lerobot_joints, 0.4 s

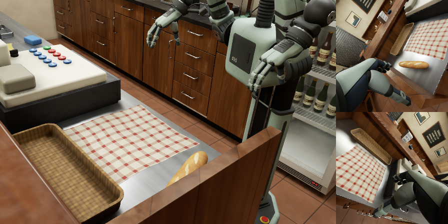R joints 151 1 68 87 69 -25 -4, 479 22 282, 0 0 -100, 100 0 0, 81, tips 13 -10 103, 18 89 104, 3 90 105, -11 90 102. L joints 161 -7 -80 104 -76 -31 -8, 374 420 303, 0 0 -100, -100 0 0, 81, tips 13 10 103, 18 -89 104, 3 -89 105, -11 -90 102. Torso joints 710. Base. Camera 921 970 632, -38 -77 -51, -91 41 7
{"right_j1.pos": 151.0, "right_j2.pos": 1.1, "right_j3.pos": 67.6, "right_j4.pos": 87.2, "right_j5.pos": 69.3, "right_j6.pos": -25.1, "right_j7.pos": -4.2, "right_grip.pos": 100, "right_thumb_x.pos": 12.5, "right_thumb_y.pos": -10.3, "right_thumb_z.pos": 103.3, "right_index_x.pos": 17.8, "right_index_y.pos": 89.0, "right_index_z.pos": 104.3, "right_middle_x.pos": 3.3, "right_middle_y.pos": 89.6, "right_middle_z.pos": 105.3, "right_ring_x.pos": -10.6, "right_ring_y.pos": 89.9, "right_ring_z.pos": 102.2, "left_j1.pos": 160.6, "left_j2.pos": -6.8, "left_j3.pos": -80.1, "left_j4.pos": 104.1, "left_j5.pos": -75.9, "left_j6.pos": -30.9, "left_j7.pos": -8.2, "left_grip.pos": 100, "left_thumb_x.pos": 12.6, "left_thumb_y.pos": 10.3, "left_thumb_z.pos": 103.3, "left_index_x.pos": 17.7, "left_index_y.pos": -89.0, "left_index_z.pos": 104.3, "left_middle_x.pos": 3.3, "left_middle_y.pos": -89.5, "left_middle_z.pos": 105.3, "left_ring_x.pos": -10.5, "left_ring_y.pos": -90.1, "left_ring_z.pos": 102.1, "t1.pos": 709.6, "forward.pos": 0.0, "left.pos": 0.0, "turn_left.pos": 0.0}

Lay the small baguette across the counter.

{"right_j1.pos": 151.3, "right_j2.pos": 1.8, "right_j3.pos": 67.8, "right_j4.pos": 88.1, "right_j5.pos": 69.4, "right_j6.pos": -24.9, "right_j7.pos": -3.9, "right_grip.pos": 100, "right_thumb_x.pos": 12.5, "right_thumb_y.pos": -10.3, "right_thumb_z.pos": 103.3, "right_index_x.pos": 17.8, "right_index_y.pos": 89.0, "right_index_z.pos": 104.3, "right_middle_x.pos": 3.3, "right_middle_y.pos": 89.6, "right_middle_z.pos": 105.3, "right_ring_x.pos": -10.6, "right_ring_y.pos": 89.9, "right_ring_z.pos": 102.2, "left_j1.pos": 160.9, "left_j2.pos": -7.5, "left_j3.pos": -80.4, "left_j4.pos": 104.7, "left_j5.pos": -76.1, "left_j6.pos": -31.1, "left_j7.pos": -8.3, "left_grip.pos": 100, "left_thumb_x.pos": 12.6, "left_thumb_y.pos": 10.3, "left_thumb_z.pos": 103.3, "left_index_x.pos": 17.7, "left_index_y.pos": -89.0, "left_index_z.pos": 104.3, "left_middle_x.pos": 3.3, "left_middle_y.pos": -89.5, "left_middle_z.pos": 105.3, "left_ring_x.pos": -10.5, "left_ring_y.pos": -90.1, "left_ring_z.pos": 102.1, "t1.pos": 709.6, "forward.pos": 54.8, "left.pos": 88.7, "turn_left.pos": -5.4}
